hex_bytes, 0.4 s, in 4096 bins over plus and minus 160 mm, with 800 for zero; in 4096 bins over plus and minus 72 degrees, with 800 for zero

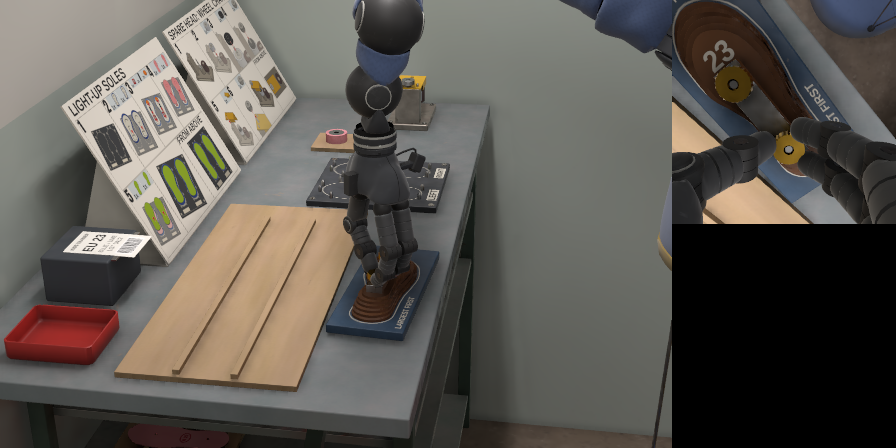R 41 715 1456, 1 100 -1, 54 -1 -84, 14, tips 0 -18 176, 15 14 177, -15 22 178. Camera 789, -1 41 91, 100 3 0

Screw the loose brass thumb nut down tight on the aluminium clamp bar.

7EA8107F2805807609D8480077081E80085F810800894819
